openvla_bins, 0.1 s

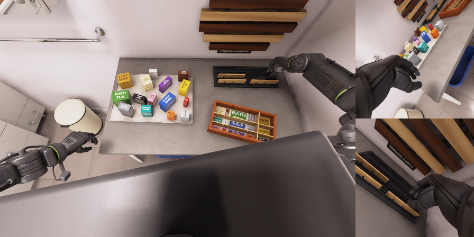R 455 -226 754, -1 36 93, 1 -93 36, 12, tips 13 27 105, 20 52 106, 5 52 106, -9 34 56, -18 33 50. L -332 103 597, 4 32 95, -44 86 -27, 12, tips 13 -26 105, 20 -52 105, 6 -51 105, -9 -34 56, -18 -33 50. Base. Head -12 66. Camera 728, 0 -41 -91

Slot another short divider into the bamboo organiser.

129 131 137 128 128 128 39 128 128 128 128 128 128 128 128 128 128 128 128 128 128 128 128 128 128 128 128 128 38 128 128 128 128 128 128 128 128 128 128 128 128 128 128 128 128 128 128 128 128
